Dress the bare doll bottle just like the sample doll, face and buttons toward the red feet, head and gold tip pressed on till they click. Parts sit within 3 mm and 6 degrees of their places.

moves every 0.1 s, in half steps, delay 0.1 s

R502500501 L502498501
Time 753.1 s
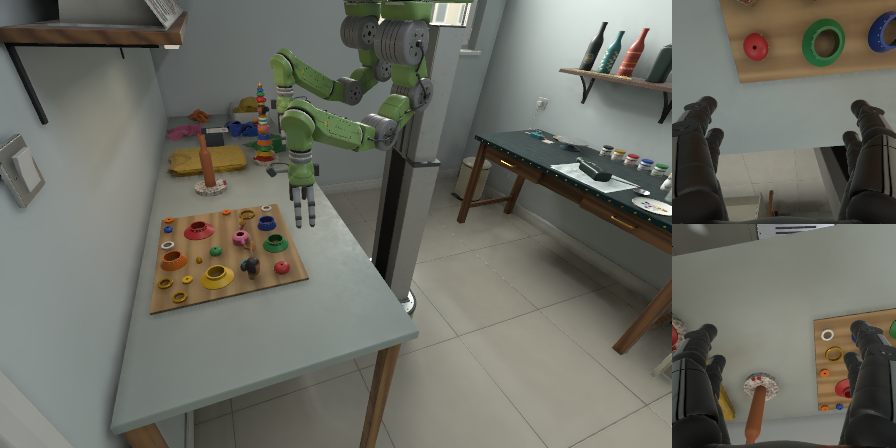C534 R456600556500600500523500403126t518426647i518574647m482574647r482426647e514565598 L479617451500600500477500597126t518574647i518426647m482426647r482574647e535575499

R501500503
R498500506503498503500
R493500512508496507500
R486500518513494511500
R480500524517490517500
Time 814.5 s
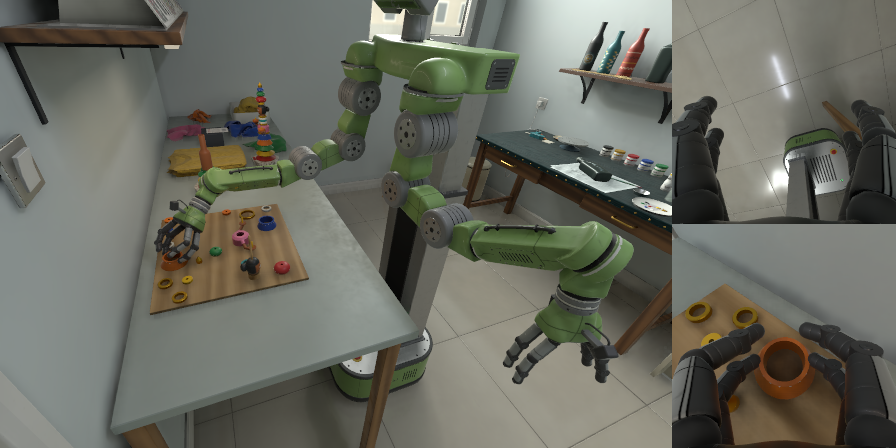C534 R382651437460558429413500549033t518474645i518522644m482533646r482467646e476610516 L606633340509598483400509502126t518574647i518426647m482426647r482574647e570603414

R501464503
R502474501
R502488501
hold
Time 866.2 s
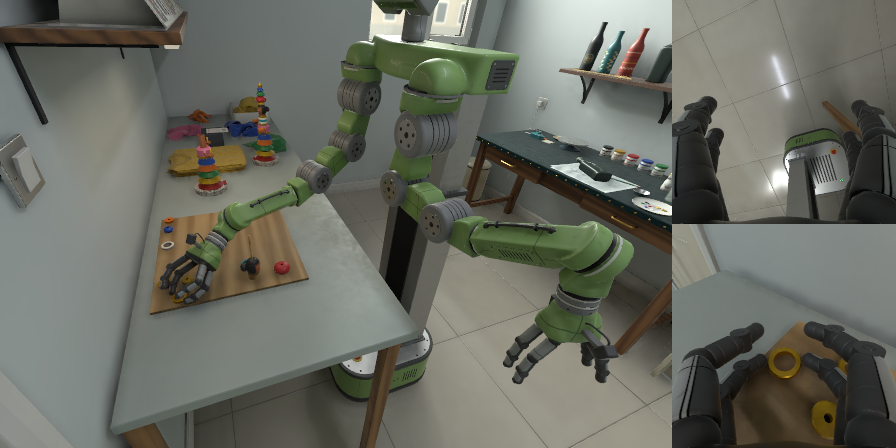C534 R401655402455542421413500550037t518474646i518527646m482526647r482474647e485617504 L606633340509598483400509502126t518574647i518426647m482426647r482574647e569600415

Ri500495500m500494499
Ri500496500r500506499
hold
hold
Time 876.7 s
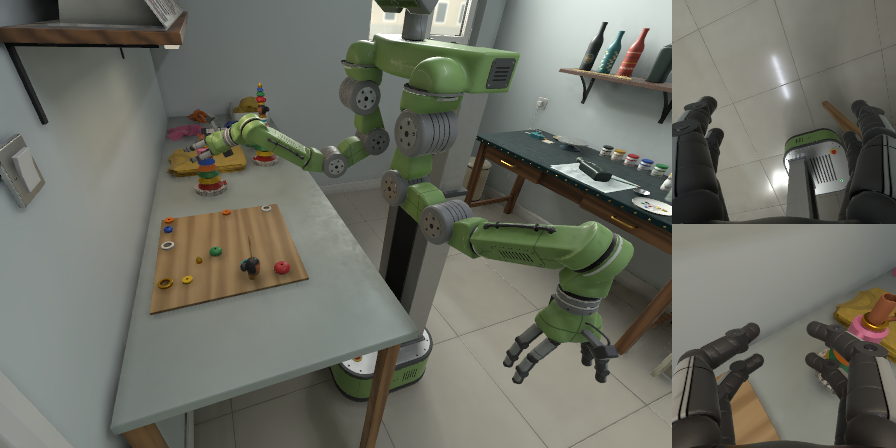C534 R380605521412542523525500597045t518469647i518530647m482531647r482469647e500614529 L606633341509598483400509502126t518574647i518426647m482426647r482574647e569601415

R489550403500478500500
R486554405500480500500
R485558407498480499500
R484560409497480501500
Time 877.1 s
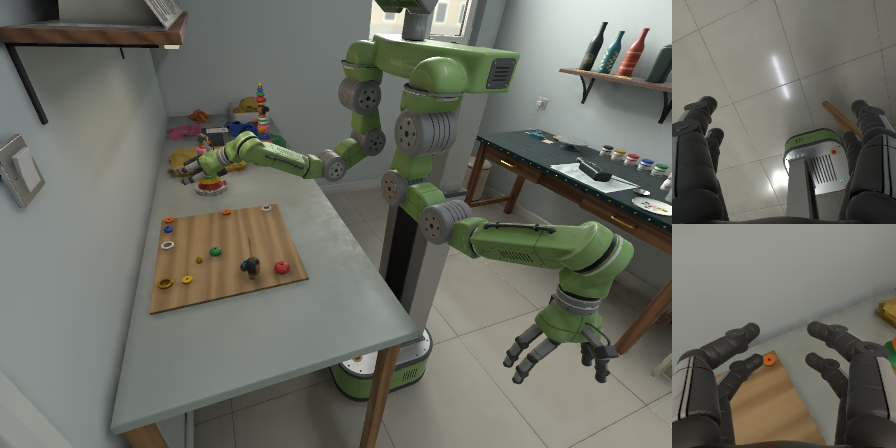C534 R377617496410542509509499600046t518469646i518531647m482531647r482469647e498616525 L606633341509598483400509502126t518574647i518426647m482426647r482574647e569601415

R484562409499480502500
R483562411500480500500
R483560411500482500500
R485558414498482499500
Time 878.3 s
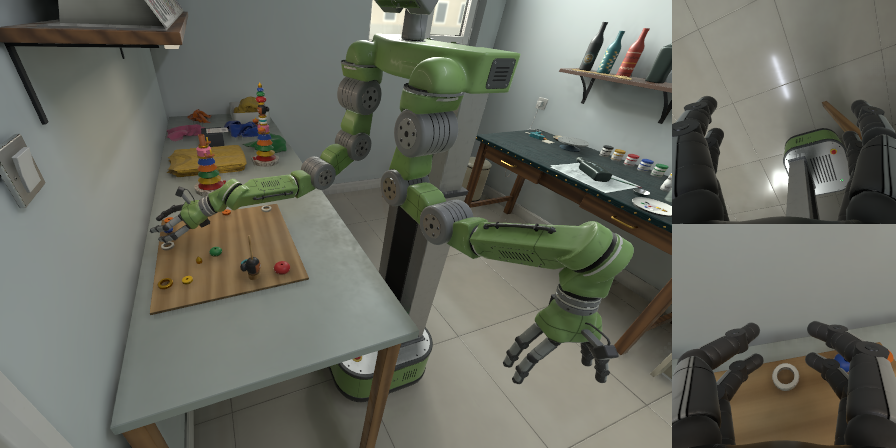C534 R370643456410542484483500598046t518469646i518531647m482531647r482469647e488618513 L606633341509598483400509502126t518574647i518426647m482426647r482574647e569601415

hold
R499510502
R499524502498498499500
R499536502
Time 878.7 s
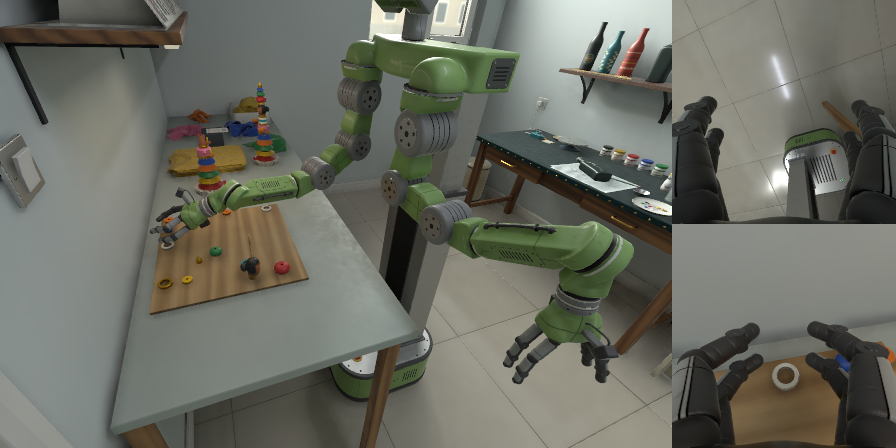C534 R370645456411542484482500598046t518469646i518531647m482531647r482469647e488618513 L606633340509598483400509502126t518574647i518426647m482426647r482574647e569601415

R499542502
R501538503
R501528503t500503500i500497500m500497500r500503500
R502518501500500500500t500508500i500492500m500491500r500509500
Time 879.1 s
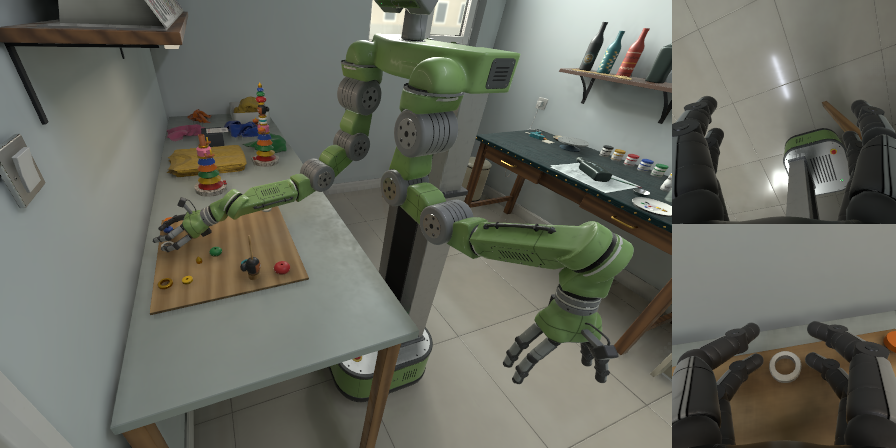C534 R369653456411542483482500598046t518469646i518531647m482531647r482469647e487620513 L606633340509598483400509502126t518574647i518426647m482426647r482574647e569601415

R502514501t500501500i500498500m500497500r500503500
R501508503t500504499i500494499m500494498r500506498
Rt500503500i500497500m500499500r500501500
Ri500495500r500501500
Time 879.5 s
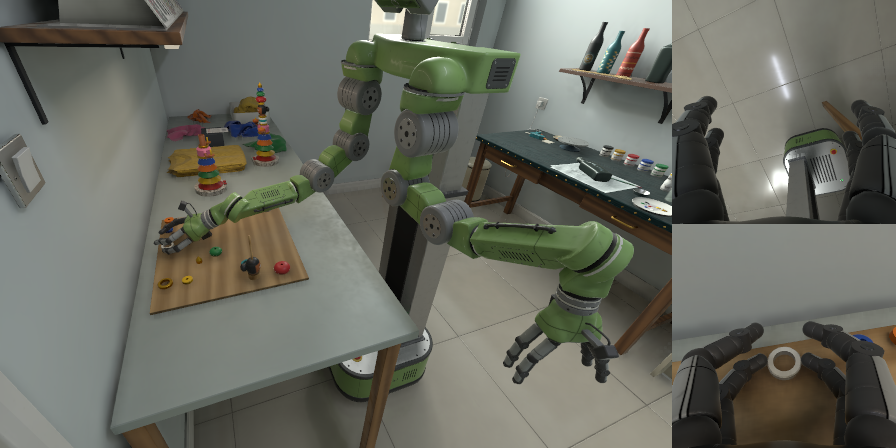C534 R369655456411542483482500598038t518473646i518526646m482526647r482474647e487620513 L606633340509598483400509502126t518574647i518426647m482426647r482574647e569601415

Rt500504500m500501500r500499500
Rt500501500i500499500m500499500r500502500
Rt500502499i500497499m500495499r500506499
R503498504i500497499r500506499
R503492504t500502500i500496499m500494499r500507499
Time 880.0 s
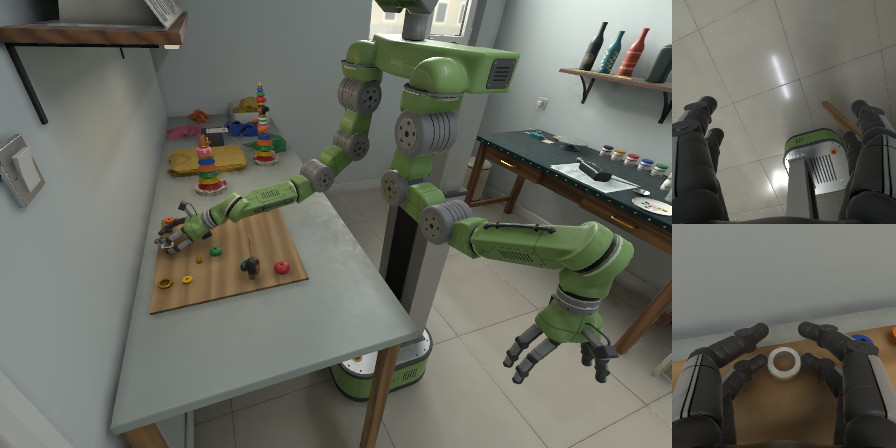C534 R369655456411542483482500598027t518478646i518521646m482525646r482474647e487620513 L606633340509598483400509502126t518574647i518426647m482426647r482574647e569601415

R502484501t500501500m500494499
R500476500t500501500
R502470501
R501468503
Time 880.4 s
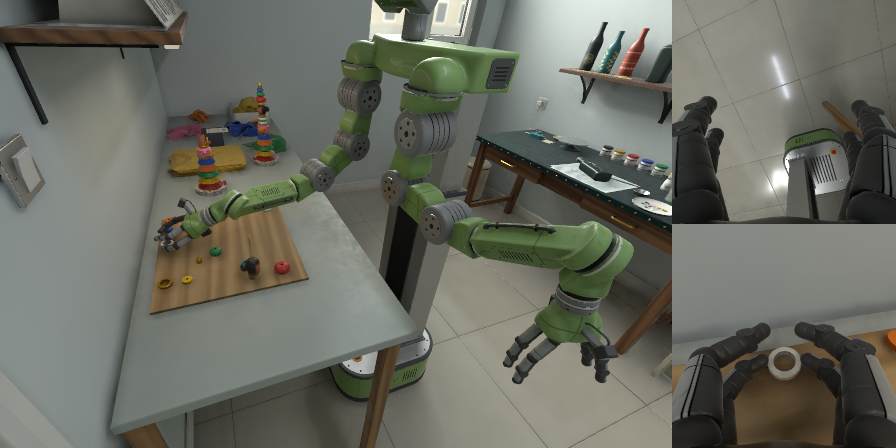C534 R370652456411542483482500598023t518480646i518518645m482525647r482475647e487620513 L606633340509598483400509502126t518574647i518426647m482426647r482574647e569601415

R501480503
hold
R501500503
hold
R500496504
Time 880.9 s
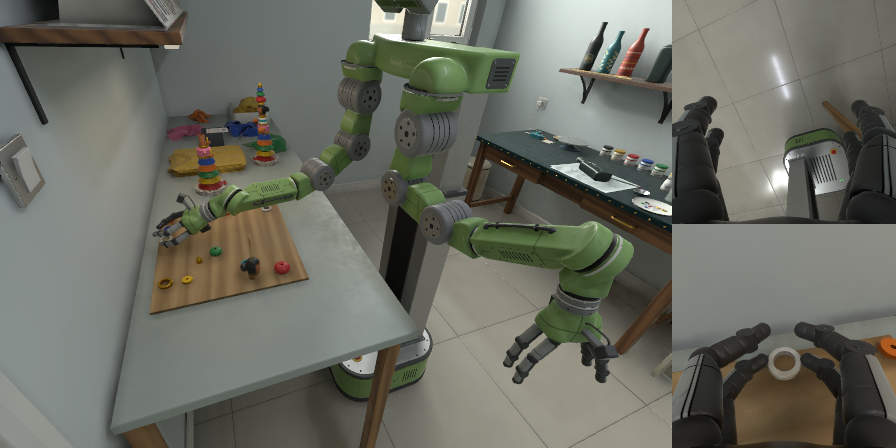C534 R370649456411542483482500598022t518480646i518518645m482525647r482475647e487619513 L606633340509598483400509502126t518574647i518426647m482426647r482574647e569601415

R501490514500502500500
R503480529500506500500
R502464551500510500500
R500450571500514500500
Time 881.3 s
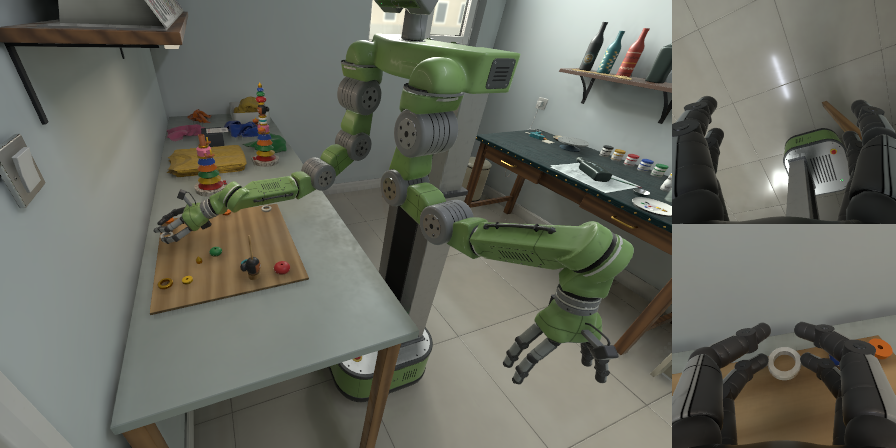C534 R370647459411542485484500599022t518480646i518518645m482525647r482475647e488619514 L606633340509598483400509502126t518574647i518426647m482426647r482574647e569601415

R499440581500516500500
R499436586500518500500
R498436590500518500500
R498438590500518500500
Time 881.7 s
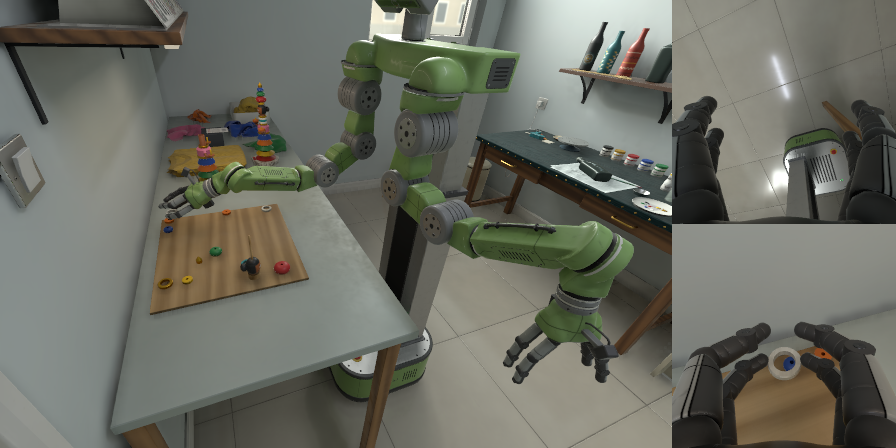C534 R369633478410543496496500600022t518480646i518518645m482525647r482475647e491618519 L606633341509598483400509502126t518574647i518426647m482426647r482574647e569601415

R498436590500520500500e506482519 Le500502500
R500436591500520500500
R500436591502518501500
R500438591502518501500
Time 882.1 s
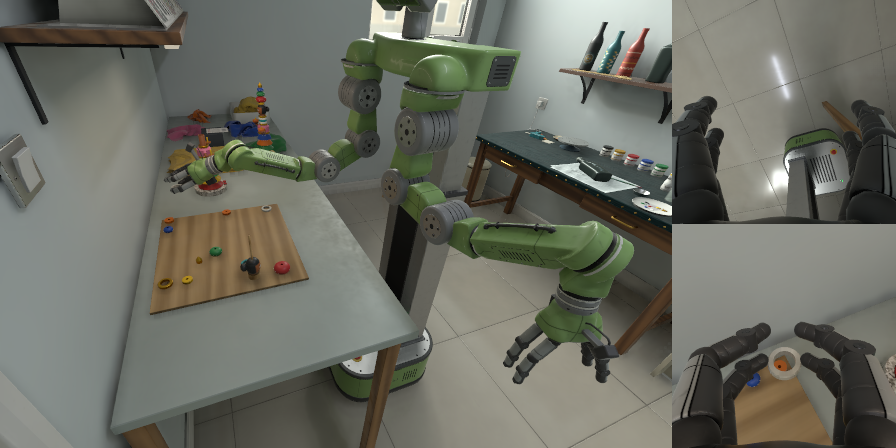C534 R369621497410543507509501600022t518480646i518518645m482525647r482475647e492615523 L606633340509598483400509502126t518574647i518426647m482426647r482574647e570601415

R502438592500516500500
R505442594500514500500
R507444595500512500500
R509446596500510500500
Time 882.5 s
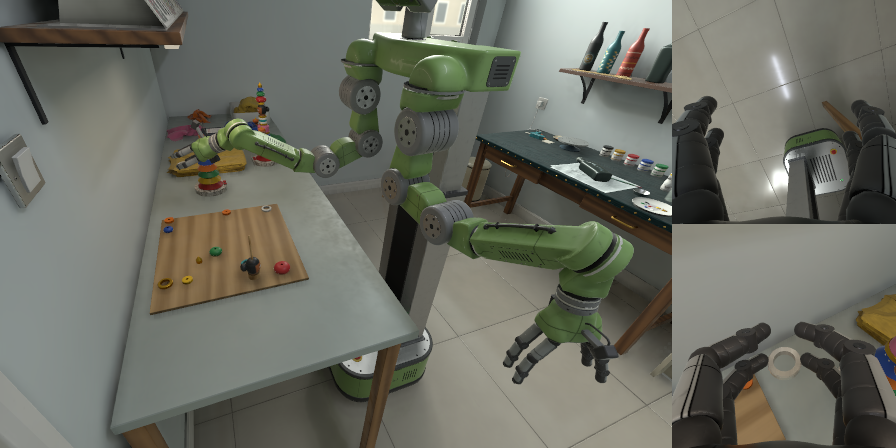C534 R370608516411542517519500598022t518480646i518518645m482525647r482475647e492613527 L606633340509598483400509502126t518574647i518426647m482426647r482574647e569601415

R511448597500508500500
R514454599500506500500
R513458601500506500500
R511464602
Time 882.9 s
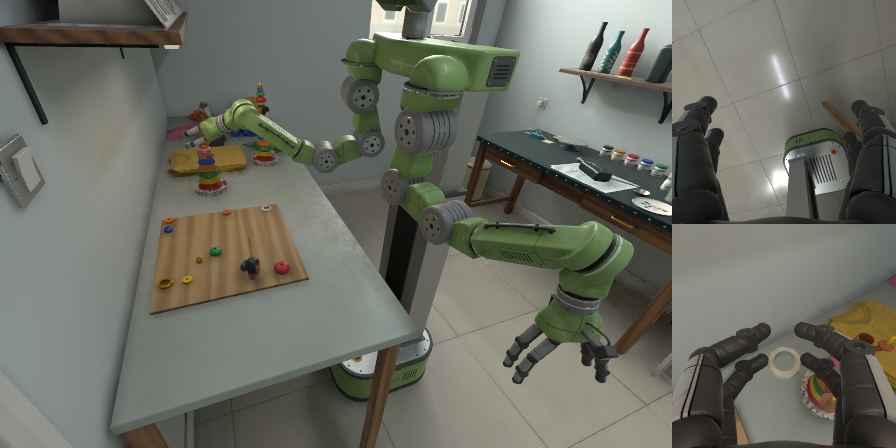C534 R372598537412542521524500597022t518480646i518518645m482525647r482475647e493610533 L606633341509598483400509502126t518574647i518426647m482426647r482574647e570601415

R504476600
R501490594
R497500572
R496504548
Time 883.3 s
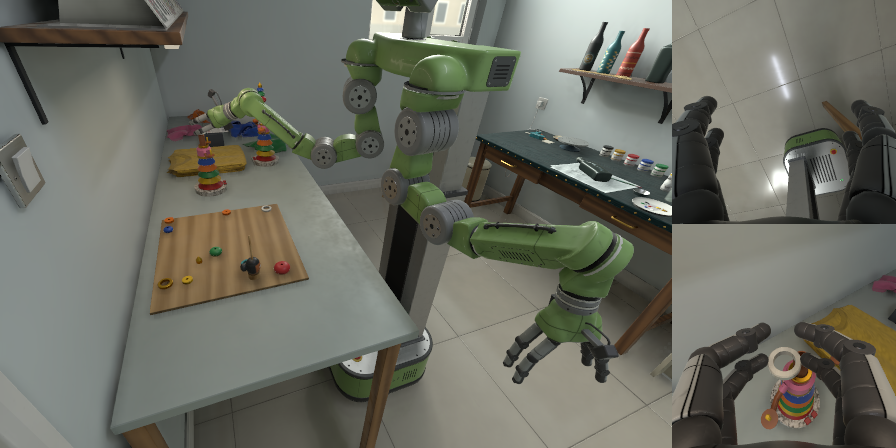C534 R373594557412543522525500597022t518480646i518518645m482525647r482475647e493609538 L606633341509598483400509502126t518574647i518426647m482426647r482574647e570601415

R498504524
hold
hold
R502500501
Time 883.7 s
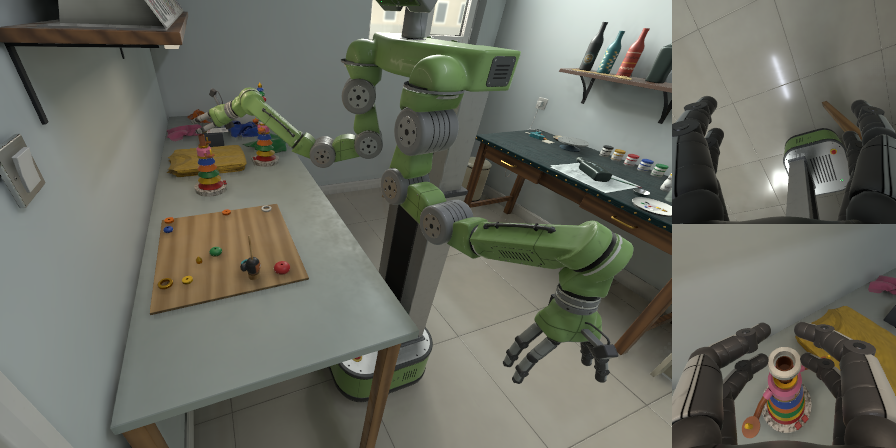C534 R372594561412543522525500597022t518480646i518518645m482525647r482475647e492609540 L606633341509598483400509502126t518574647i518426647m482426647r482574647e570601415

hold
R498504504
R491508504
R490512506
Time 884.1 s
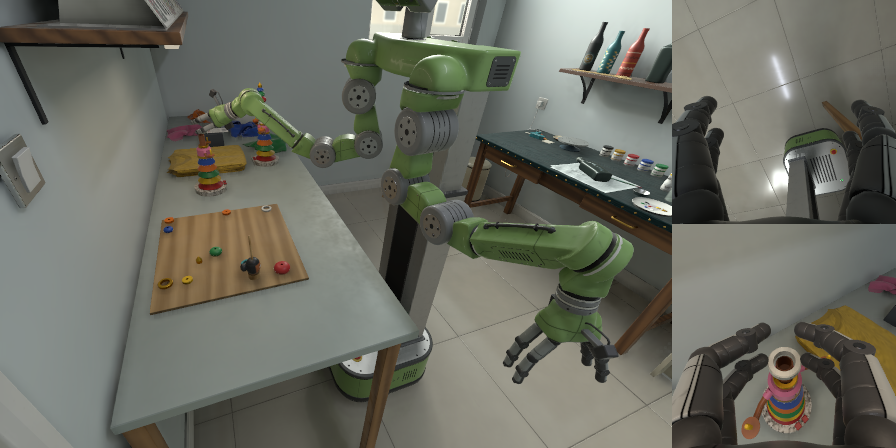C534 R372595561412542523525500597022t518480646i518518645m482525647r482475647e492609540 L606633341509598483400509502126t518574647i518426647m482426647r482574647e569601415

R494514503
R499514502
R502514501
R504514502
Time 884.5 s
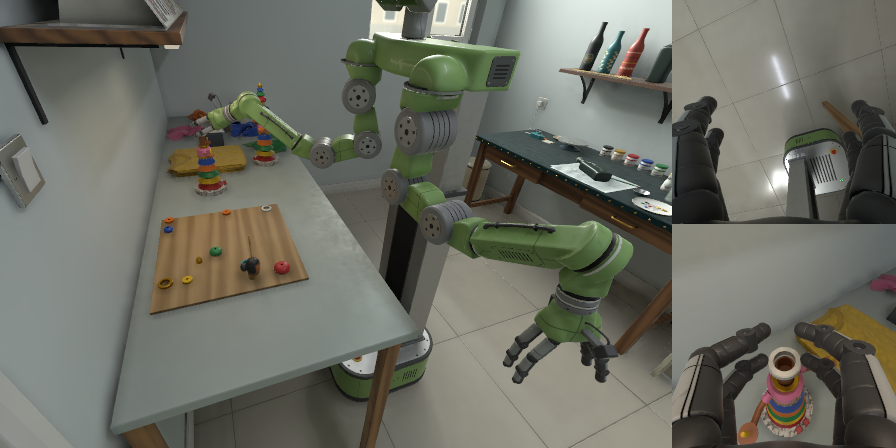C534 R370598561412543523525500597022t518480646i518518645m482525647r482475647e492609540 L606633341509598483400509502126t518574647i518426647m482426647r482574647e569601415

R501518503
R501524503
R501532503
R502532501t500499500i500501500m500495499r500504499
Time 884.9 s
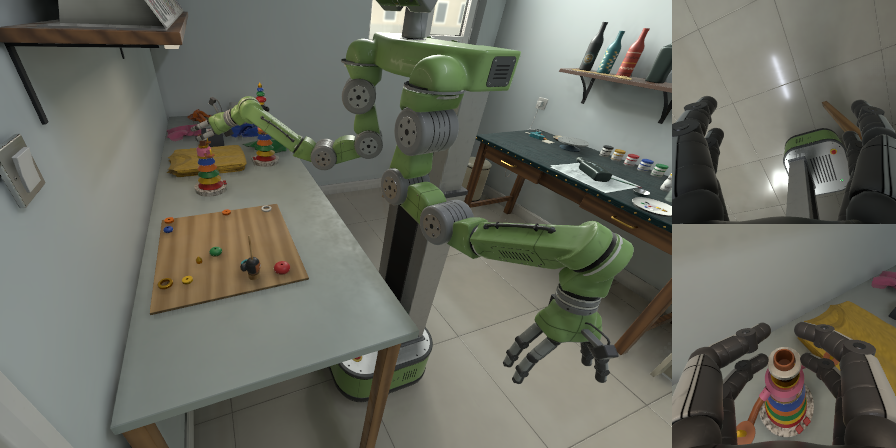C534 R370602561412542523525500597022t518480646i518518645m482525647r482475647e493611540 L606633341509598483400509502126t518574647i518426647m482426647r482574647e569601415

R502526501t500494501i500507501m500500499r500499500
R502516501t500489501i500513501m500506500r500494500
Rt500488501i500514501m500508500r500493500
Rt500492500m500508500r500493499
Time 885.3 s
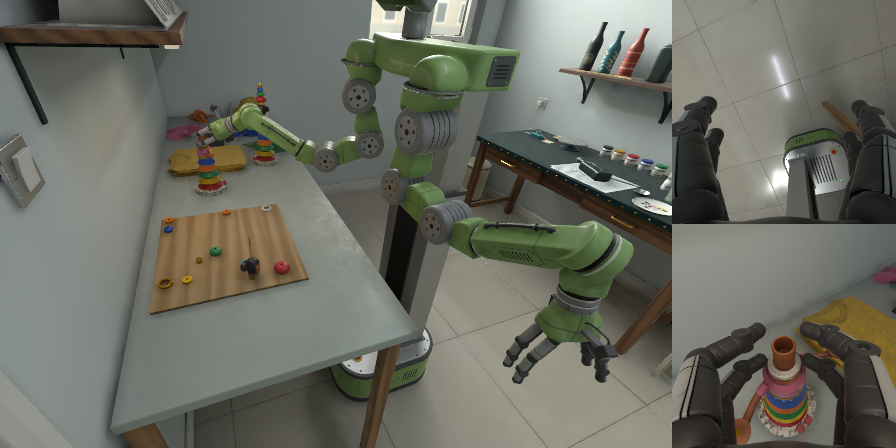C534 R370607561412542523525500597037t518473647i518526646m482527646r482472647e495613540 L606633341509598483400509502126t518574647i518426647m482426647r482574647e569601415

Rm500504500r500496500
R501500503
R509494500
R520484497
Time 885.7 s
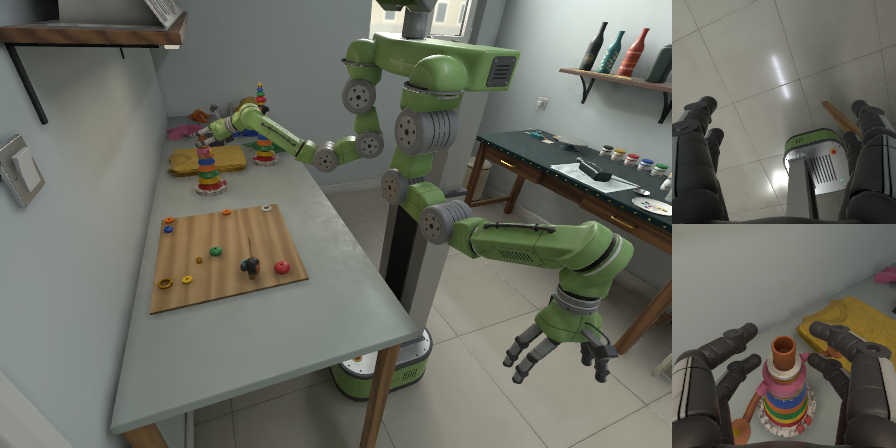C534 R370608561412542523525500597050t518467646i518533646m482533646r482467647e495613540 L606633341509598483400509502126t518574647i518426647m482426647r482574647e569601415

R533470490500498500500
R542460482500496500500
R543452464500488500500t500502500i500498500m500497500r500503499
R537450441500476500500t500504499i500495499m500494499r500506498
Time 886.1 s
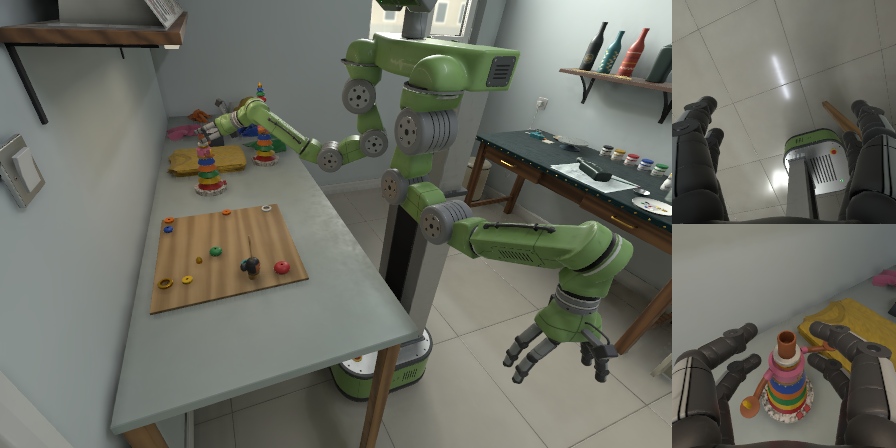C534 R377601558412542521523500597050t518467646i518533646m482533646r482467647e499613539 L606633341509598483400509502126t518574647i518426647m482426647r482574647e569601415

R531448423500468500500t500501500i500498500m500498500r500502500
R527446417500464500500t500503499i500495499m500495499r500505499
R526450411499460497500t500499501i500501501m500502501r500498501e493490496
R527458410499460497500e489496496
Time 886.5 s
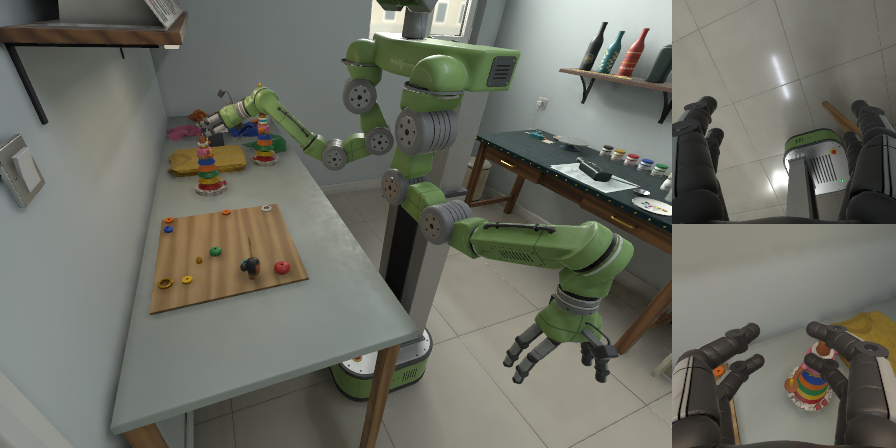C534 R384590541409542500500500600043t518470646i518529646m482529646r482471646e502610538 L606633341509598483400509502126t518574647i518426647m482426647r482574647e569601415

R527468410500460500500t500499501
R526476407500460500500i500501500m500501500
R527488405498460499500
R529498402498460499500
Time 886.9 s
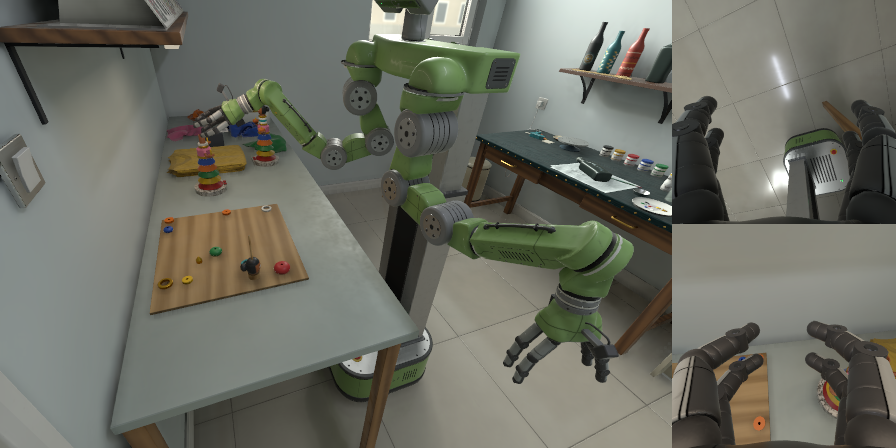C534 R390584521413542475472499596046t518469647i518531647m482531647r482469647e501609537 L606633341509598483400509502126t518574647i518426647m482426647r482574647e570601415

R530508403498460499500
R529516402498460499500
R529524402498460499500
R532528404500460500500
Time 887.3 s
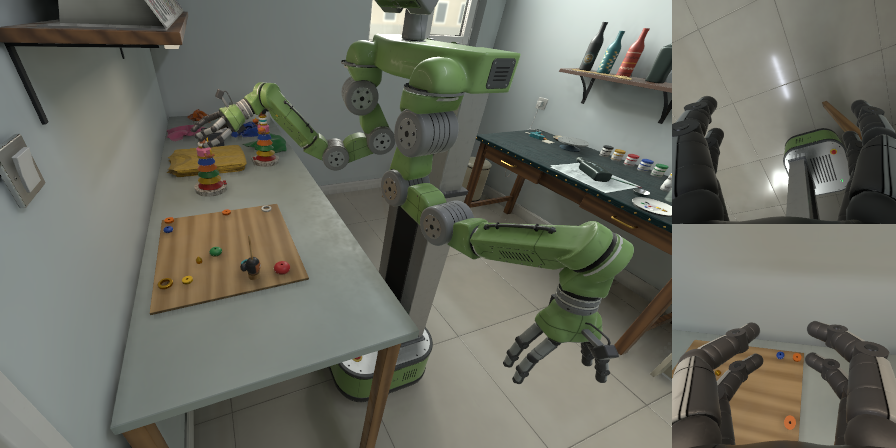C534 R396586499423543452447500585046t518469647i518531647m482531647r482469647e502609536 L606633341509598483400509502126t518574647i518426647m482426647r482574647e570601415

R534532409500460500500
R535538414498460499500
R538544418498458499500
R540550424498460499500
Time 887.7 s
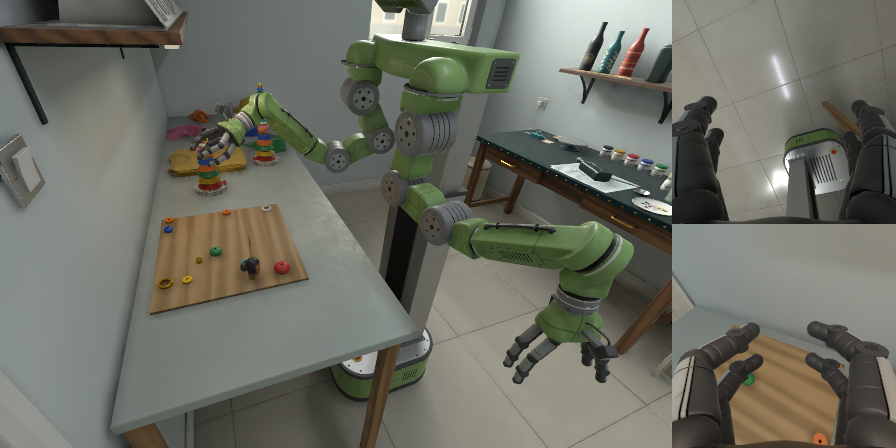C534 R404593479439543433426499567046t518469647i518531647m482531647r482469647e503610534 L606633341509598483400509502126t518574647i518426647m482426647r482574647e570601415

R543556430498460499500
R545564434498460499500
R547570439498460499500
R550576443500460500500
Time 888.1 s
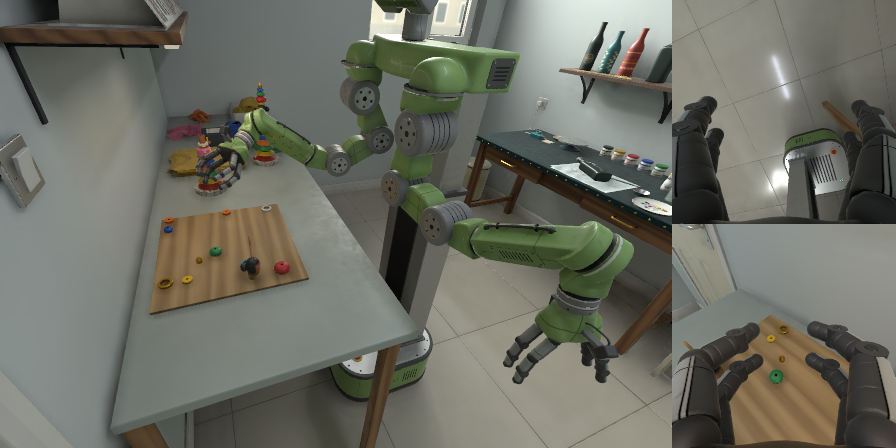C534 R413606464461543419410500543046t518469647i518531647m482531647r482469647e504614533 L606633341509598483400509502126t518574647i518426647m482426647r482574647e570601415

R551578448500460500500
R551578448498460499500
R551580448498462499500
R551580448498462499500
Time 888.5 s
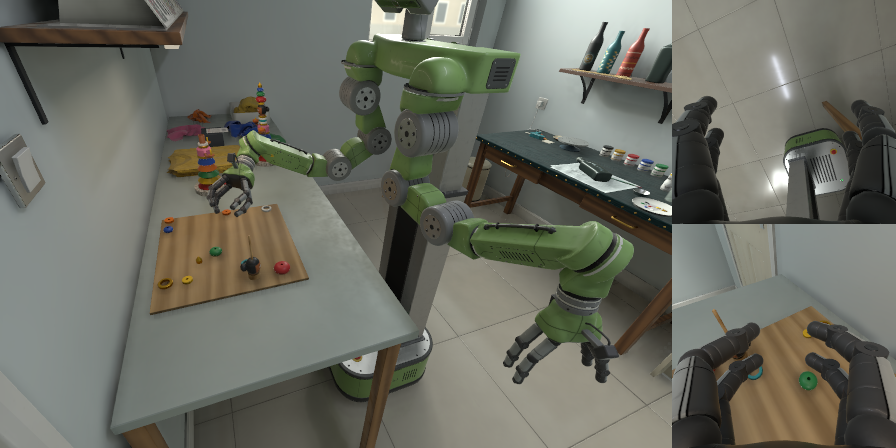C534 R425622451485543411401500516046t518469647i518531647m482531647r482469647e504617532 L606633341509598483400509502126t518574647i518426647m482426647r482574647e570601415

R550578450500462500500
R547572452500464500500
R539560462500470500500
R528544474500478500500
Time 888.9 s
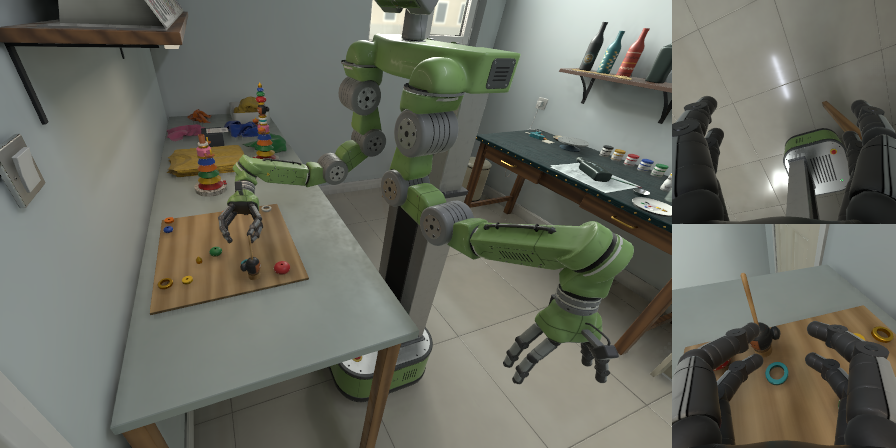C534 R434637442507542410400500493046t518469647i518531647m482531647r482469647e500620529 L606633340509598483400509502126t518574647i518426647m482426647r482574647e570601415

R517524486500488500500
R509508496
hold
R501498503
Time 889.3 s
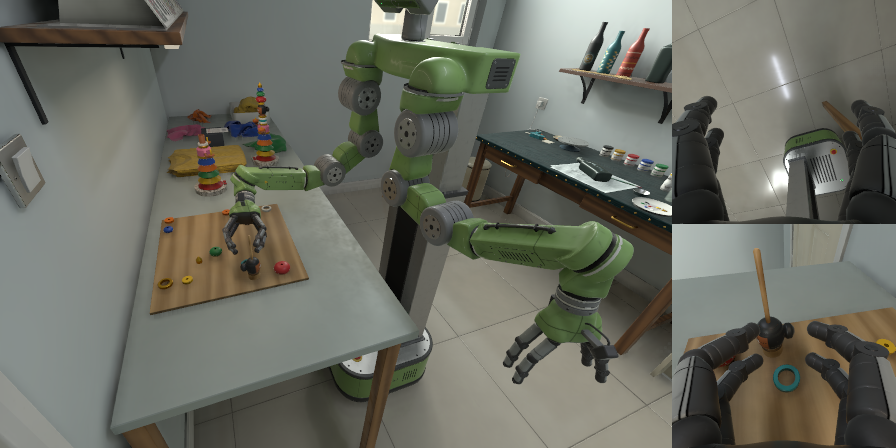C534 R439643437516543411402500482046t518469647i518531647m482531647r482469647e498621527 L606633340509598483400509502126t518574647i518426647m482426647r482574647e570601415

hold
R499506502
R501516503
R501528503498498499500
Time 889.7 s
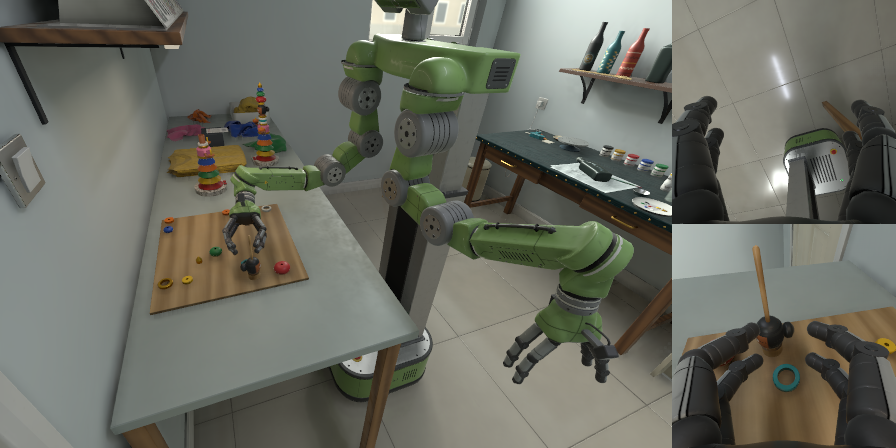C534 R438644437516543411402500482046t518469647i518531647m482531647r482469647e498621527 L606633341509598483400509502126t518574647i518426647m482426647r482574647e570601415

R501540503
R499540502
R501532503
R501522503t500506500i500494500m500494500r500506500
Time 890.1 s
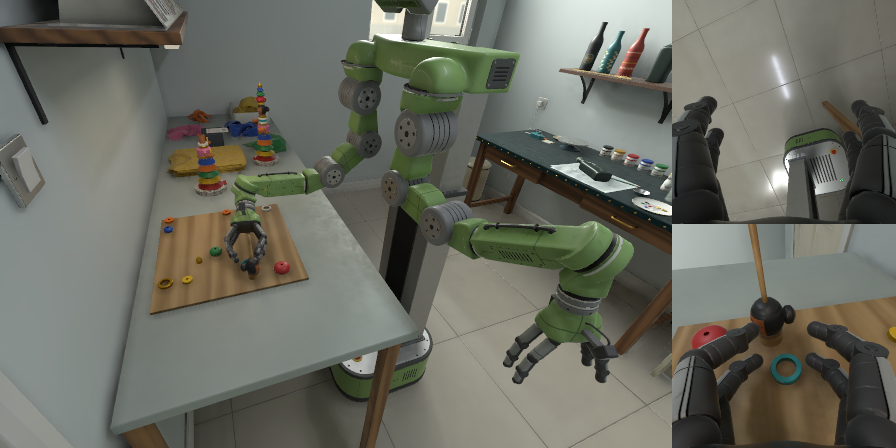C534 R438652437517542411402500481046t518469647i518531647m482531647r482469647e497622526 L606633341509598483400509502126t518574647i518426647m482426647r482574647e570601415

R501518503t500511500i500489500m500489500r500511500
R501512503t500504499i500495499m500495499r500505499
Rt500504499i500494499m500494499r500506499
hold
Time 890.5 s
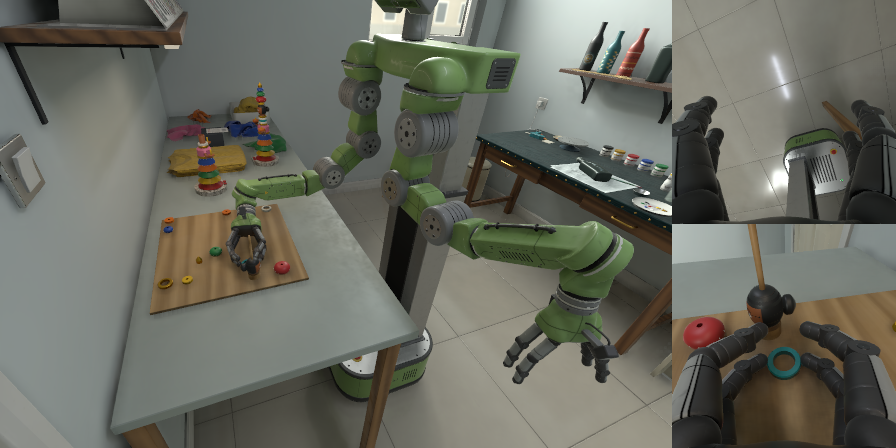C534 R438655437517542411402500481031t518476646i518523646m482525647r482474647e497623526 L606633341509598483400509502126t518574647i518426647m482426647r482574647e570601415

Rm500495499
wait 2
R501500503
R501496503
R501488503
R501480503
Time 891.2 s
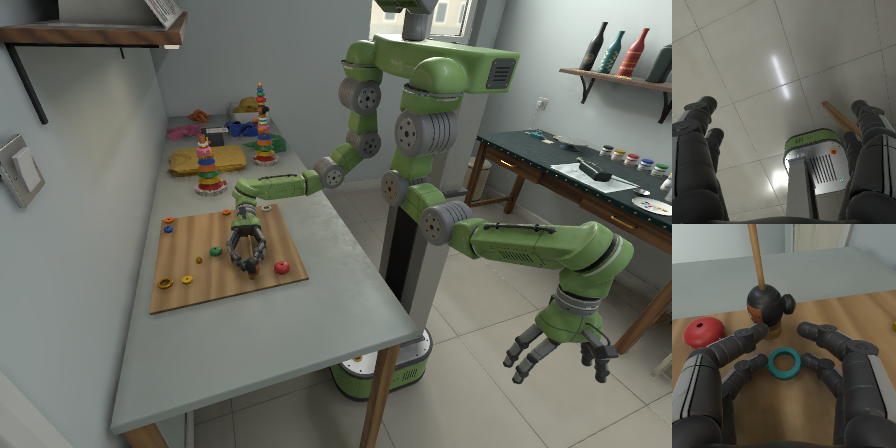C534 R438655438517542411402500481027t518478646i518521646m482525647r482475646e497623526 L606633340509598483400509502126t518574647i518426647m482426647r482574647e570601415

R501474503
R502470501
R502474501
hold
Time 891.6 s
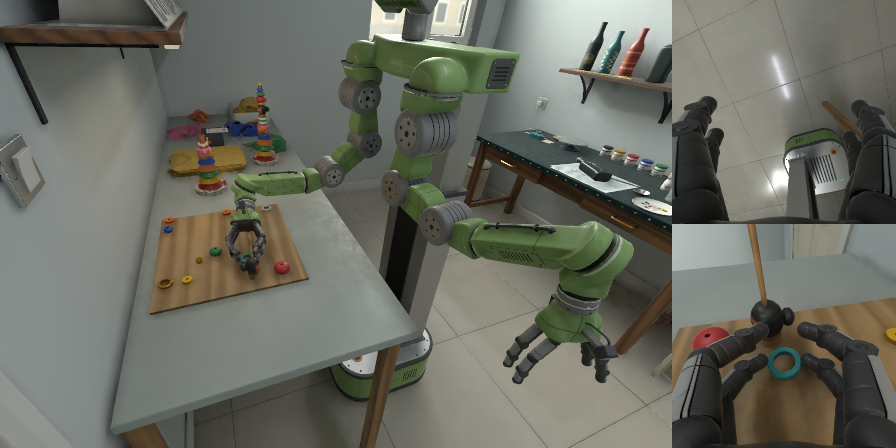C534 R438649437517542411402500482027t518478646i518521646m482525647r482475646e497622526 L606633341509598483400509502126t518574647i518426647m482426647r482574647e570601415

hold
hold
R501498503
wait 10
R494492515500502500500
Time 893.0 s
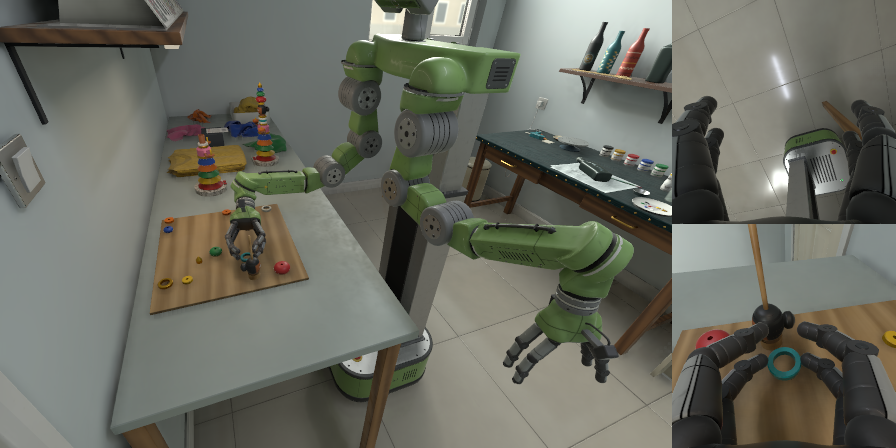C534 R438648438517542411402500481027t518478646i518521646m482525647r482475646e497622526 L606633340509598483400509502126t518574647i518426647m482426647r482574647e570601415

R486484529500504500500
R477472551500508500500
R469462570500510500500
R463454580500512500500
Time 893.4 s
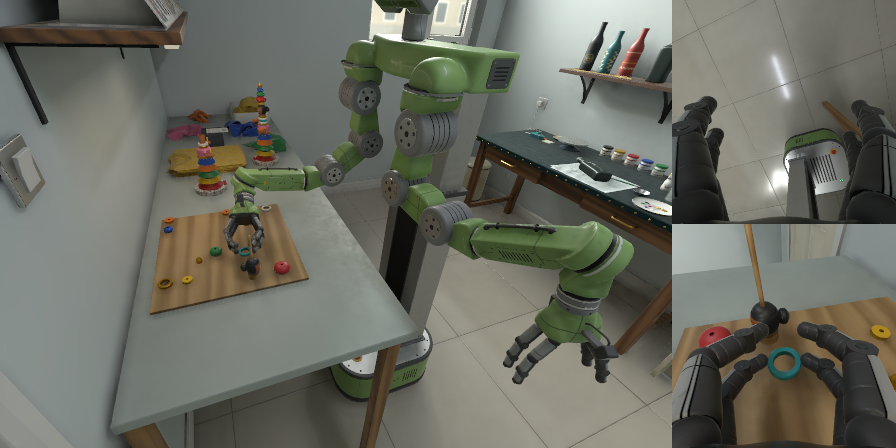C534 R435645443514542410401500485027t518478646i518521646m482525647r482475646e498621528 L606633340509598483400509502126t518574647i518426647m482426647r482574647e570601415

R458450584500512500500
R457450586500512500500e489490519
R456450588500512500500e485492519 Le499494502
R456450588500512500500
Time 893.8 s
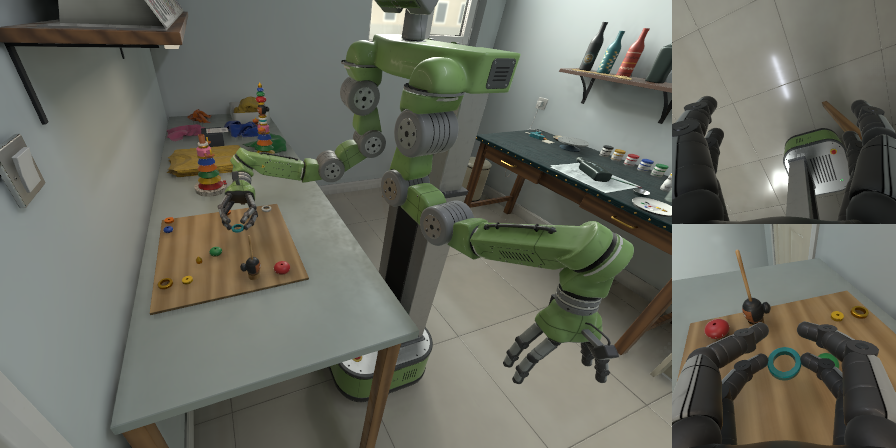C534 R428637458507542410400500493027t518478646i518521646m482525647r482475646e498619533 L606633341509598483400509502126t518574647i518426647m482426647r482574647e570602415

R456450588500512500500
R456452588500512500500
R456450588500514500500
R456450588500514500500
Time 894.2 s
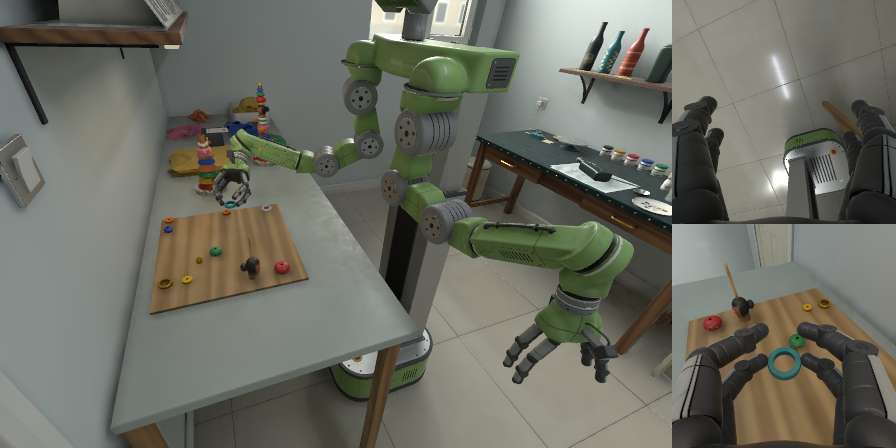C534 R417625479497542409400500503027t518478646i518521646m482525647r482475646e494616537 L606633341509598483400509502126t518574647i518426647m482426647r482574647e569601415

R456450588500512500500
R457450586500512500500
R457450586502514501500
R457452586502514501500
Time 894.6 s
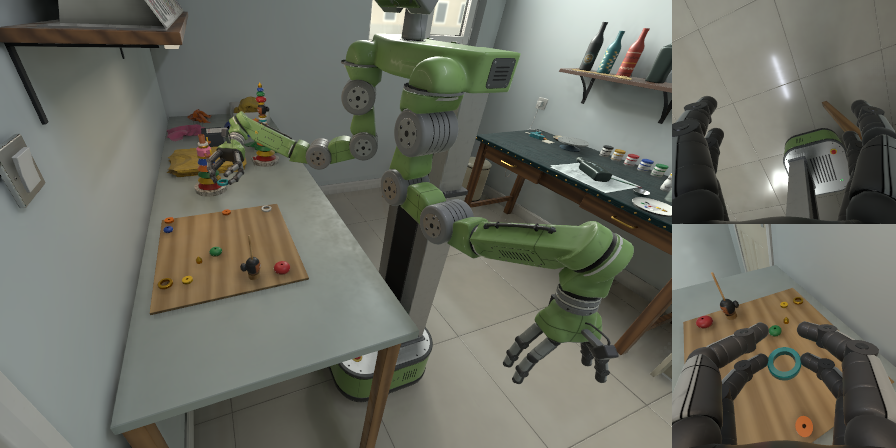C534 R407615497489542410401500513027t518478646i518521646m482525647r482475646e487610543 L606633341509598483400509502126t518574647i518426647m482426647r482574647e569601415

R457452586500514500500
R455452587500514500500
R453452586500516500500
R452454583502516501500
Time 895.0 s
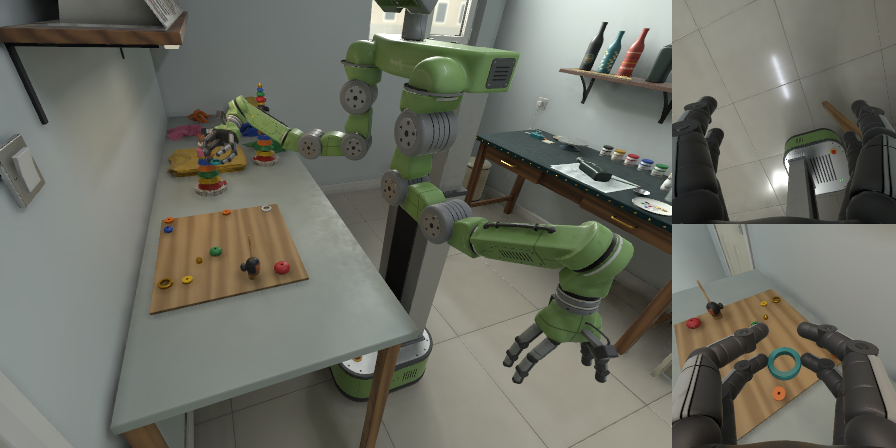C534 R398605515480542412403500522027t518478646i518521646m482525647r482475646e480603550 L606633341509598483400509502126t518574647i518426647m482426647r482574647e569601415

R452454583502516501500
R451460585500516500500
R451466589500516500500
R450476591500514500500
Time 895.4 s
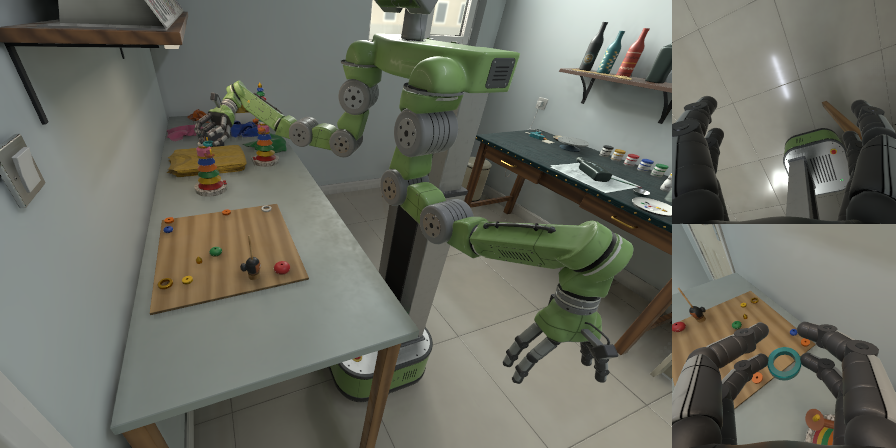C534 R388596531471542414405500532027t518478646i518521646m482525647r482475646e472595558 L606633341509598483400509502126t518574647i518426647m482426647r482574647e569601415

R452486592502512501500
R454500589502508501500
R459508583501506503500
R471510562
